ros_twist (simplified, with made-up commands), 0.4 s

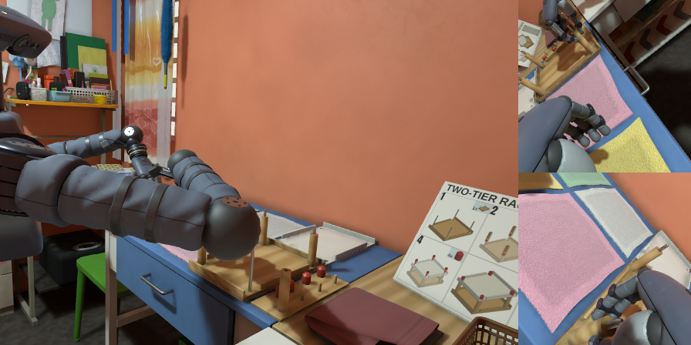R 483 -122 91, 0 -2 -100, 94 35 -1, 14, tips 14 30 124, 24 59 125, 6 59 125, -10 43 56, -22 42 51. L 488 245 103, 0 0 -100, -4 100 0, 50, tips 15 -15 124, 21 -79 125, 4 -79 125, -12 -80 122, -28 -82 109. Base. Camera -44 -883 432, 67 72 -18, 74 -67 7

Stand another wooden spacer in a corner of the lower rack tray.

right_twist: {linear: {x: 0.000, y: 0.000, z: 0.000}, angular: {x: 0.00, y: 0.00, z: 0.00}}
right_gripper: {position: 0.021}
right_thumb: {thumb_x: -0.001, thumb_y: -0.028, thumb_z: 0.004}
right_index: {index_x: 0.002, index_y: 0.018, index_z: 0.003}
right_middle: {middle_x: 0.000, middle_y: 0.020, middle_z: 0.004}
right_ring: {ring_x: 0.000, ring_y: 0.000, ring_z: 0.000}
right_little: {little_x: 0.000, little_y: 0.000, little_z: 0.000}
left_twist: {linear: {x: 0.000, y: 0.000, z: 0.000}, angular: {x: 0.00, y: 0.00, z: 0.00}}
left_gripper: {position: 0.050}
left_thumb: {thumb_x: 0.000, thumb_y: 0.000, thumb_z: 0.000}
left_index: {index_x: 0.000, index_y: 0.000, index_z: 0.000}
left_middle: {middle_x: 0.000, middle_y: 0.000, middle_z: 0.000}
left_ring: {ring_x: 0.000, ring_y: 0.000, ring_z: 0.000}
left_little: {little_x: 0.000, little_y: 0.000, little_z: 0.000}
cmd_vel: {linear: {x: 0.000, y: 0.000}, angular: {z: 0.000}}
